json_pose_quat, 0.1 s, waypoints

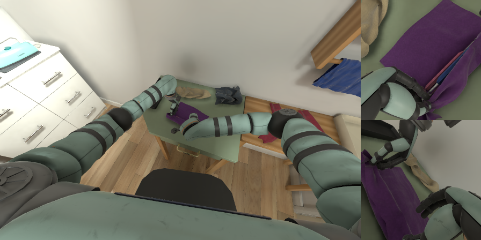R 433 -6 835, 13 -6 -99, 99 -8 13, 40, tips 13 13 104, 18 65 105, 4 66 105. L 505 119 801, -61 20 -77, -67 39 63, 0, tips 13 -35 103, 18 -46 104, 3 -46 103. Base. Camera 107 10 1401, 52 8 -85, 13 -99 -1
{"right": {"position": [0.433, -0.006, 0.835], "rotation": [0.063, 0.734, 0.675, 0.027], "gripper": 0.040, "thumb": [0.013, 0.013, 0.104], "index": [0.018, 0.065, 0.105], "middle": [0.004, 0.066, 0.105]}, "left": {"position": [0.505, 0.119, 0.801], "rotation": [0.222, 0.489, -0.802, -0.260], "gripper": 0.000, "thumb": [0.013, -0.035, 0.103], "index": [0.018, -0.046, 0.104], "middle": [0.003, -0.046, 0.103]}, "base": [0.000, 0.000, 0.000]}

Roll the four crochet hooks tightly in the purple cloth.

{"right": {"position": [0.426, 0.002, 0.821], "rotation": [0.140, 0.732, 0.664, 0.056], "gripper": 0.039, "middle": [0.004, 0.065, 0.105]}, "left": {"thumb": [0.014, -0.043, 0.100], "index": [0.017, -0.041, 0.102]}}
